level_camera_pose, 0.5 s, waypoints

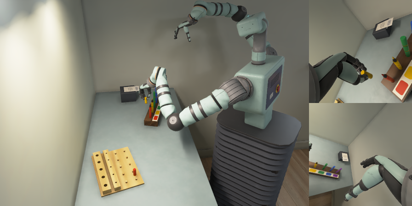R 157 439 1477, 0 100 0, -78 0 63, 81, tips 13 -10 103, 18 89 104, 3 90 105. L -66 742 1311, 0 100 0, 90 0 -43, 7, tips 13 -27 104, 21 -47 106, 6 -46 106. Base. Camera 934, -1 51 86, 100 2 0
R539610619500600500422500563081t500500500i500500500m500500500 L483685578500600500590500457007t500500500i500500500m500500500 B500500500

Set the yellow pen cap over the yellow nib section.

L493685597500600500585500447000t501492498i499504499m500503498
